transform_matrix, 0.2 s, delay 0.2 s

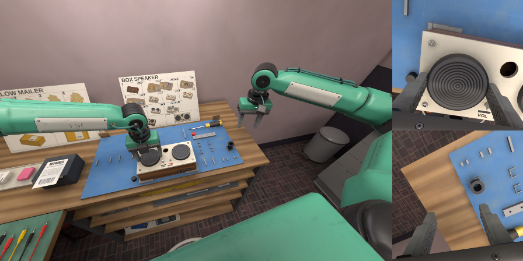R 478 -374 183, 0 0 -100, 34 94 0, 59. L 513 51 99, 0 0 -100, -7 -100 0, 80. Base. Camera 132 -28 575, 68 -23 -70, -32 -95 0
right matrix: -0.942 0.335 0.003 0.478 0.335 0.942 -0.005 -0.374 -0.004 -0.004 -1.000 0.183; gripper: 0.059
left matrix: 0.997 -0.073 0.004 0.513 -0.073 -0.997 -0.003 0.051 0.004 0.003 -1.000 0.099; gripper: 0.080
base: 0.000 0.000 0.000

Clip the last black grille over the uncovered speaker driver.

right matrix: -0.942 0.335 0.002 0.478 0.335 0.942 -0.007 -0.374 -0.004 -0.006 -1.000 0.183
left matrix: 0.997 -0.073 -0.016 0.512 -0.073 -0.997 -0.005 0.051 -0.016 0.006 -1.000 0.087; gripper: 0.070
